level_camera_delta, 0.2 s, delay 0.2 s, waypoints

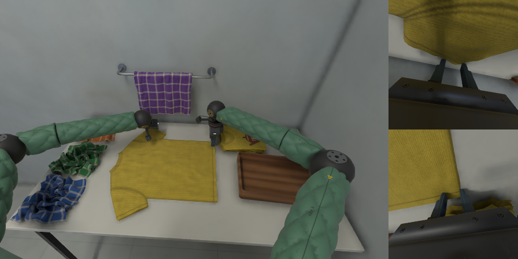R 115 726 771, 0 100 1, 5 -1 100, 31. L -234 723 885, 3 76 65, -100 0 4, 36. Base. Camera 745, 1 64 77, 100 -2 0

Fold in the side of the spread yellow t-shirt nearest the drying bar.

R500502500499499500500 L500502500499501500500 B500500500
